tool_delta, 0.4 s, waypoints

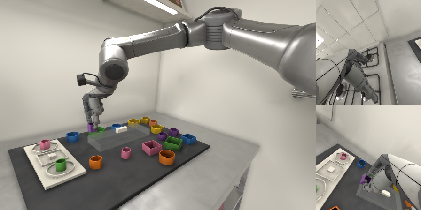R -206 211 532, 1 100 -1, -68 1 73, 11, tips 15 31 134, 16 67 136, 7 49 67, -11 46 60. L -363 65 123, 0 100 0, 95 0 -30, 104, tips 9 10 133, 25 -112 135, 7 -113 135, -11 -113 131. Base. Camera 320, 2 23 97, 100 -9 0

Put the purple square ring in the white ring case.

R596498508500500499489t501511497i502489496m500500500r500499501 L500500501 B500500500
